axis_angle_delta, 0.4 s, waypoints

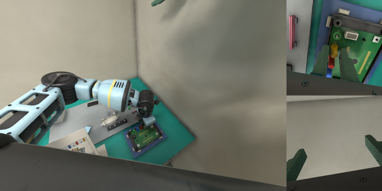R 632 53 1461, 76 56 -33, -17 -33 -93, 110. L 393 38 908, 0 1 -100, -79 -62 -1, 21. Base. Camera 127 11 1418, 69 9 -71, 14 -99 0

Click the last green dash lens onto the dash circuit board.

right position: 0.0 0.0 -0.1; rotation: -0.41 0.90 0.11 0.2
left position: 0.0 0.0 0.8; rotation: -0.59 -0.33 -0.73 0.8; gripper: 1.8
base: 0.0 0.0 0.0
